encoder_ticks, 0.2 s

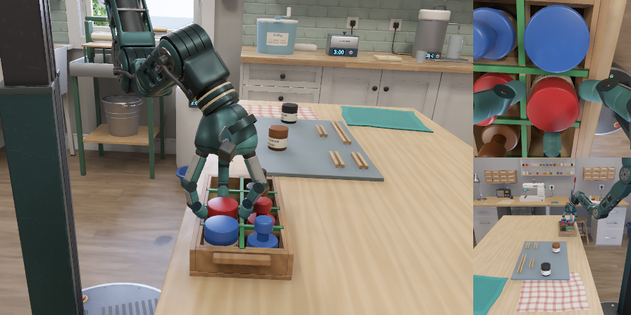R joints 80 34 79 22 -79 147, 209 -519 943, 0 -1 -100, -71 71 -1, 57, tips 0 -37 153, 32 19 153, -32 18 152. Torso joints 734. Base. Camera 36 -1094 1251, 30 89 -35, 95 -30 4
2962,2430,2952,2298,1150,3720,57,0,-37,153,32,19,153,-32,18,152,734,0,0,2048

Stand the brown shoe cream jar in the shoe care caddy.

2958,2445,3003,2291,1095,3745,62,0,-41,153,35,21,153,-35,20,152,734,0,0,2048
